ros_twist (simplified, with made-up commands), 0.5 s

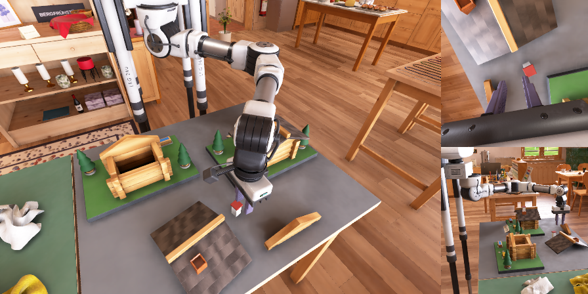R 807 67 906, -1 0 -100, -99 -14 1, 30. Base. Camera 1071 -95 1372, -69 26 -67, 35 94 0

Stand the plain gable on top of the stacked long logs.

twist: {linear: {x: 0.122, y: 0.148, z: -0.040}, angular: {x: 0.00, y: 0.00, z: 0.00}}
gripper: {position: 0.030}
cmd_vel: {linear: {x: 0.000, y: 0.000}, angular: {z: 0.000}}
